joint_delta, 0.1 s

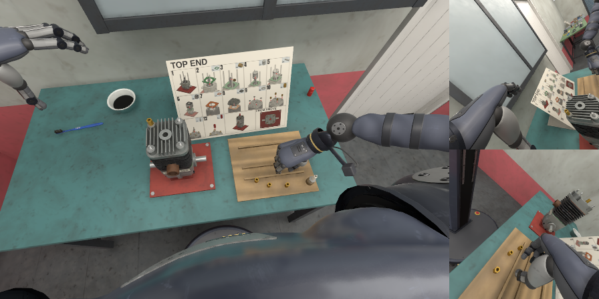R joints 24 78 -69 114 100 -36 -73, 299 -274 89, 0 0 -100, 6 100 0, 12, tips 15 27 124, 15 66 126, 7 43 74, -10 41 65, -22 39 60. L joints 43 66 -30 114 105 -54 -26, 500 201 423, 21 -37 -91, -45 79 -42, 96, tips 15 23 117, 21 -116 117, 4 -117 119, -12 -118 115, -28 -114 94. Torso joints 768. Base. Head -16 63. Camera 111 -17 731, 43 -12 -89, -27 -96 0

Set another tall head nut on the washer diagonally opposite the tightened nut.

R459498489468540512387500t500500500i500500500m500501500r500500500l500500499 L500499500499500500499500t501500500m500500500l499500500 B500500500 E500500
